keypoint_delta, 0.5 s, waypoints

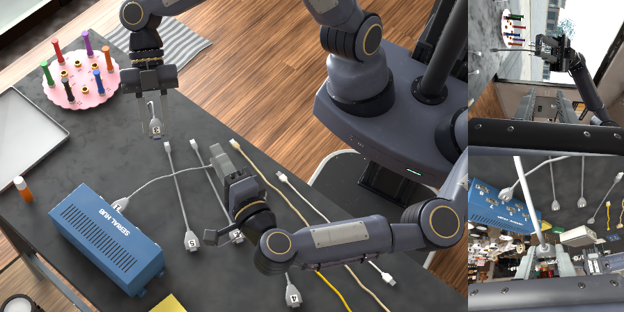R -139 1002 693, 12 64 -76, 99 0 16, 30. L -15 983 612, -47 0 88, 0 -100 0, 33. Camera 2070, 2 85 53, 100 -2 0

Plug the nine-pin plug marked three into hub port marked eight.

R458610472424499531362500498 L501500498500500501500500501
